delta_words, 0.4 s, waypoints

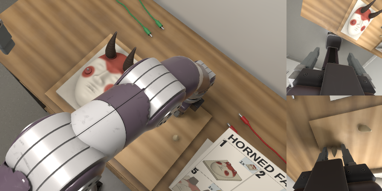R 165 830 272, 0 100 0, -66 0 -75, 45. L -280 492 300, 0 100 0, 91 0 -42, 94. Base. Camera 857, 6 94 35, 100 -6 0

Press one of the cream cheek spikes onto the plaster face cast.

R right 1 close 40 L right 0 B500500500
